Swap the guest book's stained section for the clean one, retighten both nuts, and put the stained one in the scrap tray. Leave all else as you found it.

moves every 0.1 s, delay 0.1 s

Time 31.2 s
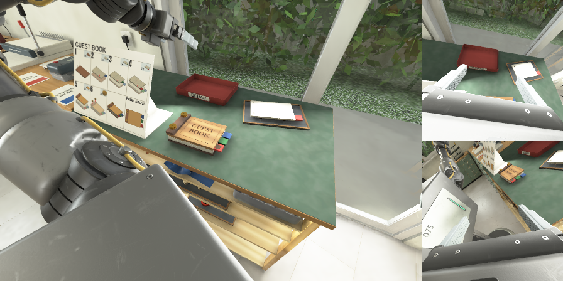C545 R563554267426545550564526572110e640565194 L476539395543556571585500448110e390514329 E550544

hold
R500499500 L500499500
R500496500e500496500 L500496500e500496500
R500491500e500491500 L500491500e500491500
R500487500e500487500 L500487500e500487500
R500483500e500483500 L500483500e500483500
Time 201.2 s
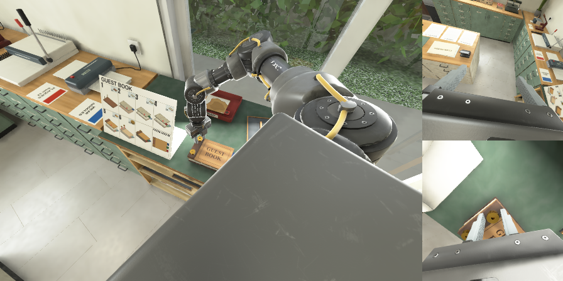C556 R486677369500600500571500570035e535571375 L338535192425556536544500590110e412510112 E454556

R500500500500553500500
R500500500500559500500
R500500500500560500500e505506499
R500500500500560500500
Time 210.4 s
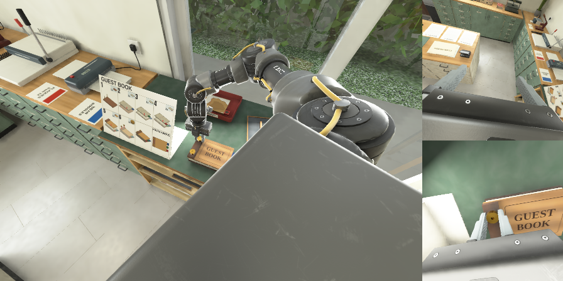C556 R486677369500600500590500456025e538577374 L338535192425556536544500590110e412510112 E454556

R500500500500562500500
R500500500500562500500
R500500500500563500500e502507498
R500500500499563500500
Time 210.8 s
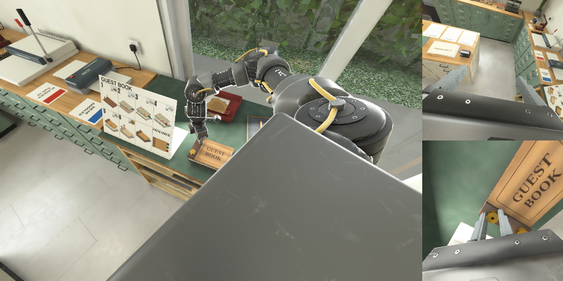C556 R486677369500600500529500404025e540580373 L338535192425556536544500590110e412510112 E454556

R500500500499558500500
R500500500500540500500
hold
hold
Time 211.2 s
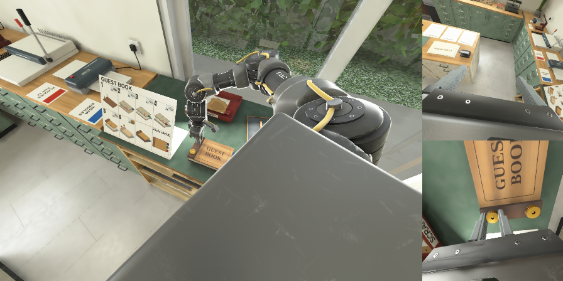C556 R486677369500600500467500406025e541582372 L338535192425556536544500590110e412510112 E454556

hold
R500500500500502500522
hold
hold
hold
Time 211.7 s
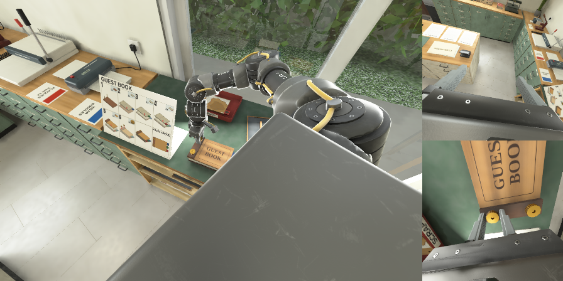C556 R486677370500600500465500406037e541583372 L338535192425556536544500590110e412510112 E454556

hold
R500496500
R501491500
R501482499500499500500
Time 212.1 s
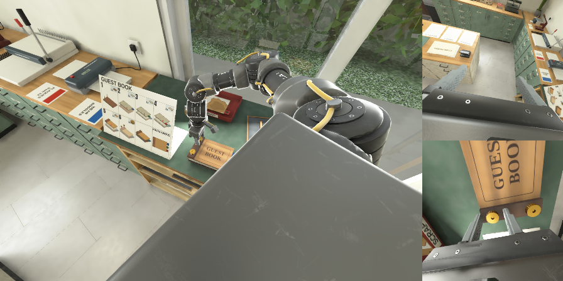C556 R486677369500600500464500407047e541582372 L338535192425556536544500590110e412510112 E454556

R502474498501498500500e504480506
R503468496503496502500e507472508
R505465493506494504534e513469508
R508464488509491505500e516473506
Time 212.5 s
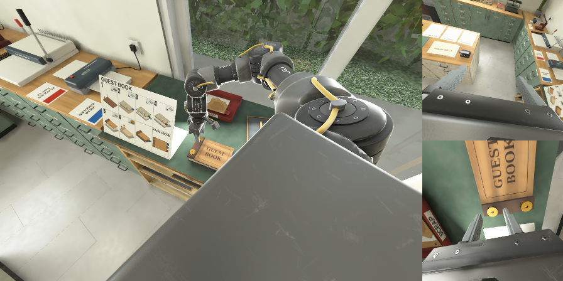C556 R487668369499600502466501406047e543576374 L338535192425556536544500590110e412510112 E454556

R509464485512488506500e516473505
R510465483514487506500e510470505
R511466483515486506500e505470504
R510469484514487505500e498470504
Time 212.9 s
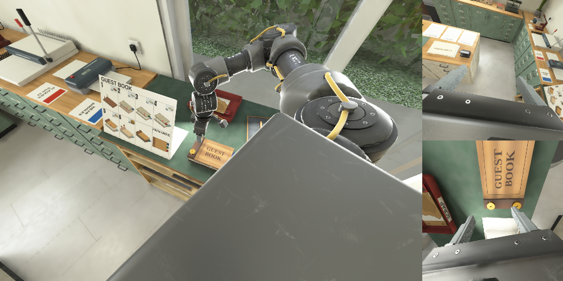C556 R490654364490598516479514403081e549565376 L338535192425556536544500590110e412510112 E454556

R509473486512489504500e493475502
R506479489509492503500e489480501
R504486493506495501500e487486501
R502493496504497500500e488490502
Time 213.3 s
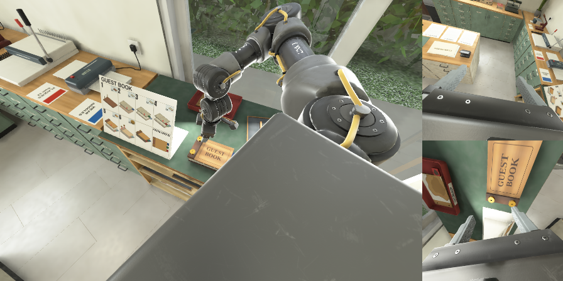C556 R493644358480593530492529405081e547555377 L338535192425556536544500590110e412510112 E454556

R502497499e492492501 Le502498500
hold
hold
hold
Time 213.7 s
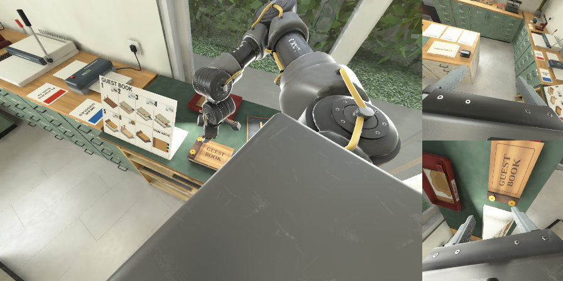C556 R494642357479592532495532405081e544553377 L338535192425556536544500590110e413510112 E454556

hold
hold
hold
hold
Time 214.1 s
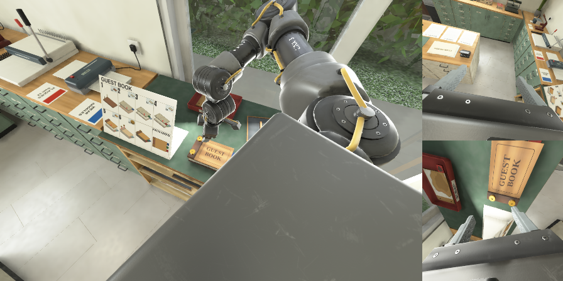C556 R494642357479592532495532405081e544552377 L338535192425556536544500590110e413510112 E454556

hold
hold
hold
hold
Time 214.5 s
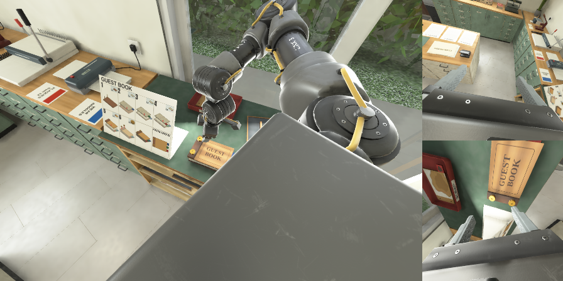C556 R494642357479592532495532405081e544552377 L338535192425556536544500590110e413510112 E454556

done
